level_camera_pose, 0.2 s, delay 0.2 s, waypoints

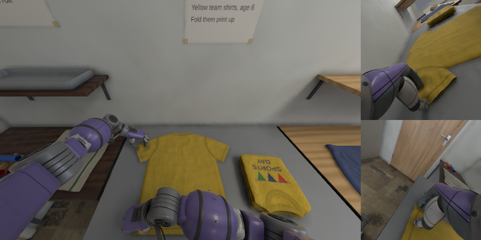R -142 566 81, 0 100 1, -100 0 0, 28, tips 14 25 125, 21 68 125, 4 67 126, -12 68 122. L -230 567 439, 1 100 0, -94 0 -33, 33, tips 15 -22 124, 21 -70 125, 4 -70 125, -12 -71 122. Base. Head 0 40. Camera 582, 0 64 77, 100 0 0
R464642270500600501400500500028t500500500i500500500m500500500r500500500 L442642360501600500406500467033t500500500i500500500m500500500r500500500 B500500500 E500500

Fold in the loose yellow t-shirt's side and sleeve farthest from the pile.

R466643270500600500400500501014t501507500i500492500m500492500r500492500 L443643360500600500405500468022t500495500i500508500m500507500r500508500
